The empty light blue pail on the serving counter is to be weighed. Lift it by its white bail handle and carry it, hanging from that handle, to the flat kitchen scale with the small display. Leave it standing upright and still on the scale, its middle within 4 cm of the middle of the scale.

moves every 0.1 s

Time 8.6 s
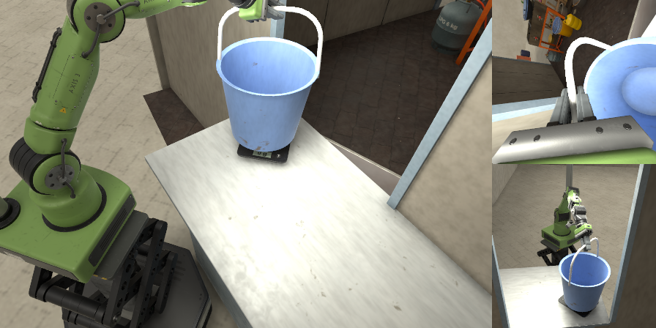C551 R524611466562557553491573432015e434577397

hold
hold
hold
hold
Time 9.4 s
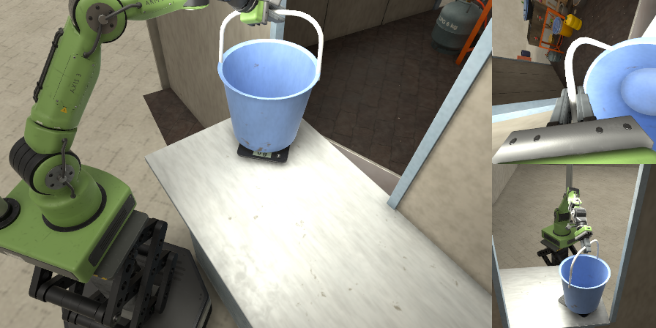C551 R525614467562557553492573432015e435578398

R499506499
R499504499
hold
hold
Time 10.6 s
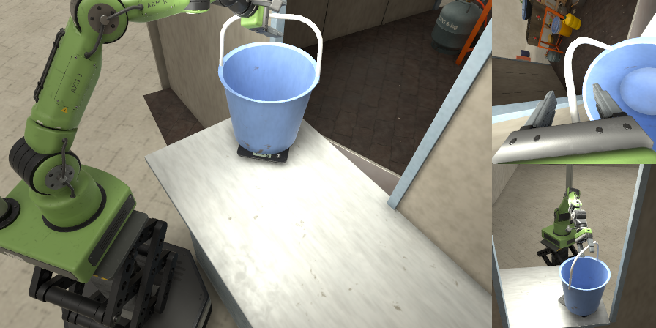C551 R525616467562557553491573432077e435578399

hold
hold
hold
R498498497
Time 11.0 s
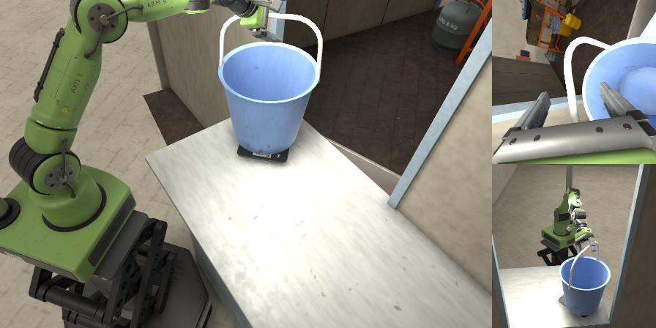C551 R524617467562557553491573432094e435578399

R489494490e491489490
R478489481
R467484472
R462482468
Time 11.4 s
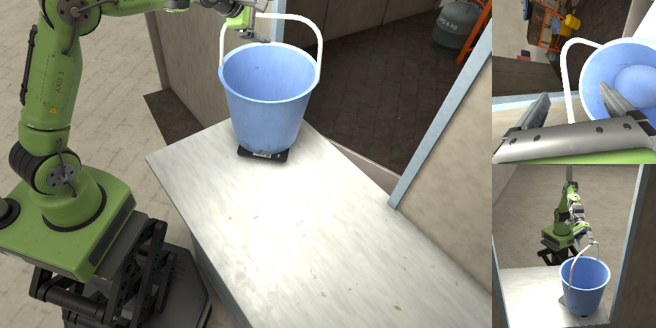C551 R514612458562557553492573432094e427570392

R465484470
R472488476
R484493486
hold
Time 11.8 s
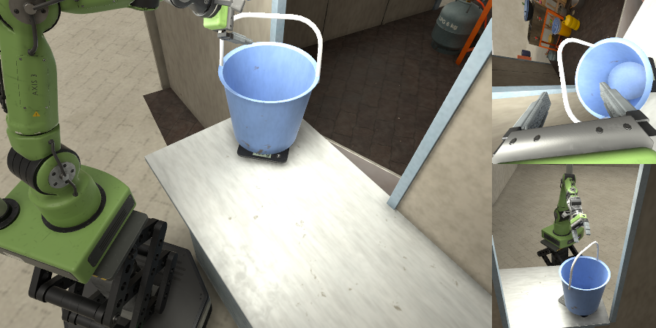C551 R504608450562557553492573432094e416563381

hold
hold
hold
hold
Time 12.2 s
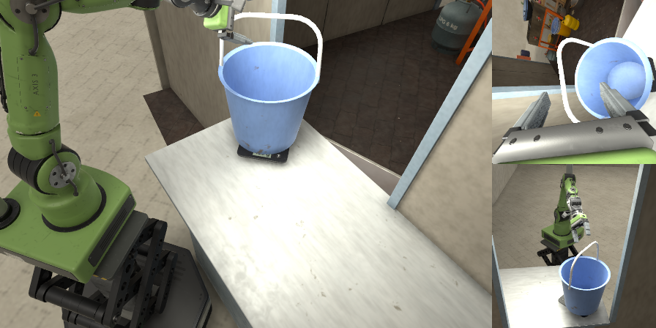C551 R505608450562557553491573432094e416563381

hold
hold
hold
hold
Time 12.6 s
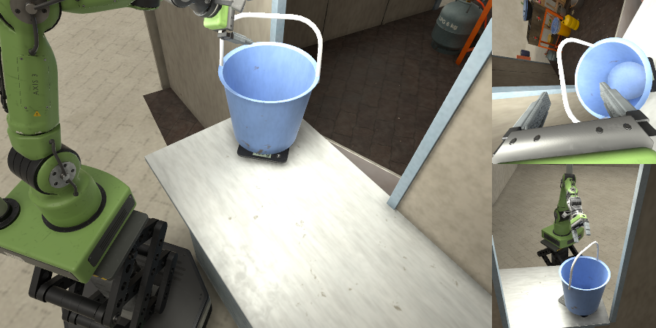C551 R505608450562557553491573432094e416563381

hold
hold
hold
hold
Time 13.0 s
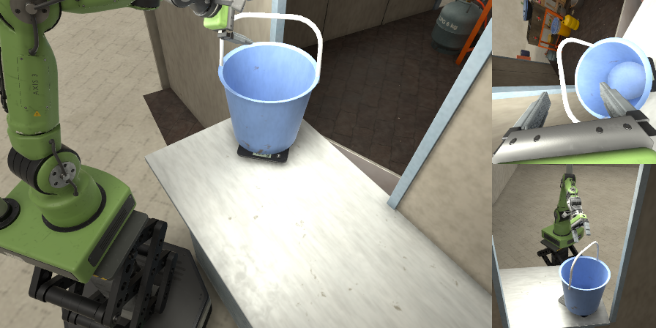C551 R505608450562557553491573432094e416563381

done
